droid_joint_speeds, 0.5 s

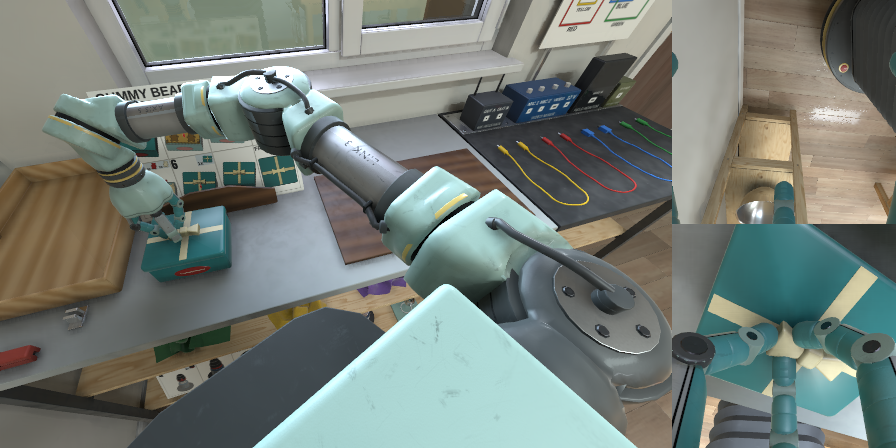R joints 95 2 -99 62 -114 104 -41, 571 19 81, -2 -2 -100, -38 -92 3, 13, tips 0 -13 145, 13 8 145, -13 8 146. L joints 36 117 -33 139 -99 93 -68, 223 431 168, 0 0 -100, 30 -95 0, 142, tips 0 82 147, 71 -41 147, -71 -41 147. Torso joints 355. Base. Head -37 50. Camera 86 -44 525, 51 -39 -77, -61 -80 0

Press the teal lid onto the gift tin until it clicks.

[-0.01, 0.00, 0.00, 0.00, 0.00, -0.01, 0.01, 1.00, 0.000, 0.000, 0.000, 0.000, 0.000, 0.000, 0.000, 0.000, 0.000, 0.00, 0.00, 0.00, 0.00, 0.00, 0.00, 0.00, 0.00, 0.000, 0.000, 0.000, 0.000, 0.000, 0.000, 0.000, 0.000, 0.000, 0.000, 0.000, 0.000, 0.000, 0.00, 0.00]
